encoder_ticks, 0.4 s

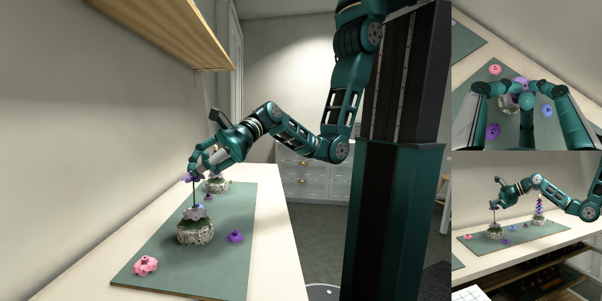R joints -9 7 114 28 -59 94, 594 94 1012, 80 -11 -59, -22 -97 -10, 17, tips 0 -17 142, 10 6 152, 19 -11 99. Torso joints 736. Camera 628 578 1149, -22 -96 -18, -97 22 -1
1942,2129,3345,2369,1372,3117,17,0,-17,142,10,6,152,19,-11,99,736

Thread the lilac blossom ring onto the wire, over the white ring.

1942,2096,3242,2419,1489,3031,16,0,-16,141,9,5,151,19,-11,100,736
